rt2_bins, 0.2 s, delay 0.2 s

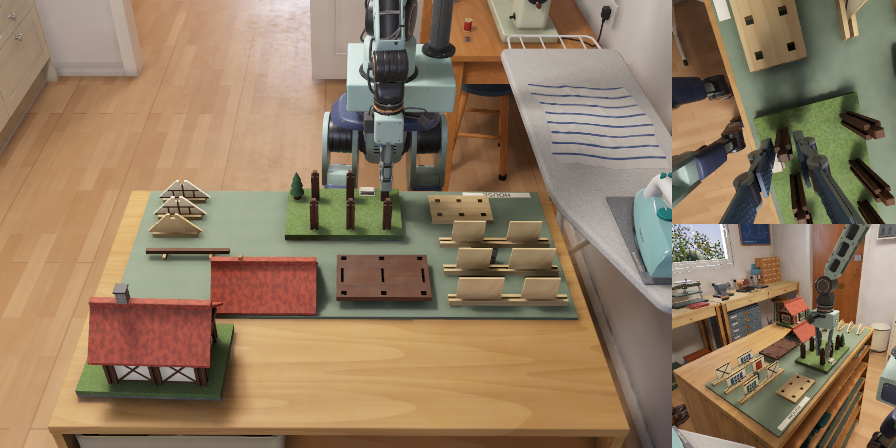R 354 -12 93, 1 1 -100, 100 3 1, 27. Base. Camera 1638 -92 1069, -75 -2 -66, -2 100 0

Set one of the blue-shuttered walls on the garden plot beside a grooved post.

0 128 128 131 128 128 128 200 128 128 128
